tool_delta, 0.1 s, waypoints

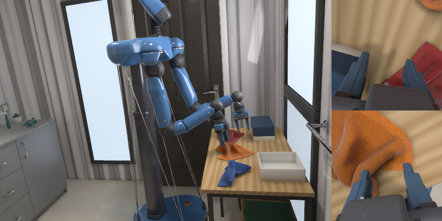R 290 614 1497, 15 99 -6, -55 3 -84, 49. L 452 607 1672, 15 99 0, -97 15 19, 53. Base. Camera 712, -3 25 97, 99 11 0

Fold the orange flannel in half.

R495506506500500500500 L535495508499503516498 B500500500
